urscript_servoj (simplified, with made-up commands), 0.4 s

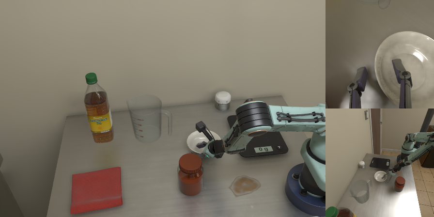R joints -22 63 -36 133 10 -32 -136, 331 -187 908, 41 -59 -70, -58 -76 30, 40. Camera 473 633 1765, -3 -78 -62, -99 9 -5
servoj([-0.3799, 1.0910, -0.6344, 2.3128, 0.1811, -0.5537, -2.3708])
rq_move(145)

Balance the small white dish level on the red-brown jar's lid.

servoj([-0.3805, 1.0894, -0.6349, 2.3138, 0.1811, -0.5530, -2.3714])
rq_move(255)
